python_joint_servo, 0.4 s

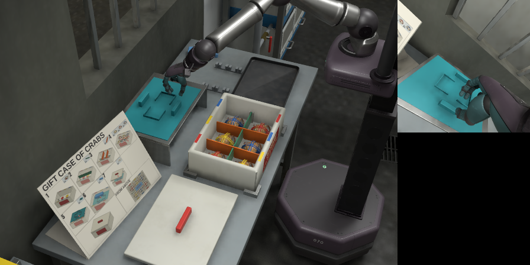R joints -22 69 43 54 99 -55 -103, 652 419 220, 0 0 -100, 100 0 0, 27, tips 15 26 125, 24 67 125, 6 68 126, -10 40 66, -22 39 60. Torso joints 825. Base. Camera -12 1779 1429, 28 -67 -69, -92 -39 0
arm.servo_j([-0.383, 1.197, 0.752, 0.950, 1.725, -0.962, -1.799])
arm.gripper.move(0.027)
arm.move_thumb(0.015, 0.026, 0.125)
arm.move_index(0.024, 0.067, 0.125)
arm.move_middle(0.006, 0.068, 0.126)
arm.move_ring(-0.010, 0.040, 0.066)
arm.move_little(-0.022, 0.039, 0.060)
torso.move(0.825)
base.move(0.000, 0.000, 0.000)

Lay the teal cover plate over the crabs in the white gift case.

arm.servo_j([-0.402, 1.278, 0.710, 0.946, 1.668, -0.901, -1.724])
arm.move_thumb(0.015, 0.026, 0.124)
arm.move_index(0.024, 0.068, 0.125)
arm.move_little(-0.021, 0.039, 0.060)
